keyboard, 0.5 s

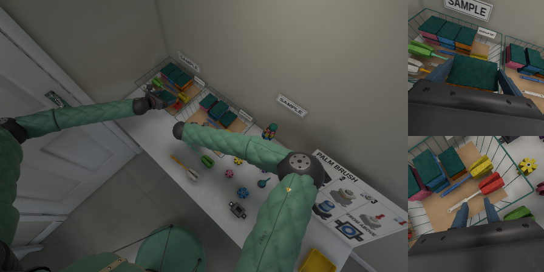R -12 926 419, 51 82 26, 46 0 -89, 36. L -241 899 655, 51 54 67, 79 0 -61, 101. Base. Camera 1040, -3 91 41, 100 3 0

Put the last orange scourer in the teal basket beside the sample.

R> a21 s29 k1 q20 j1 L> d79 f1 s19 e20 x10
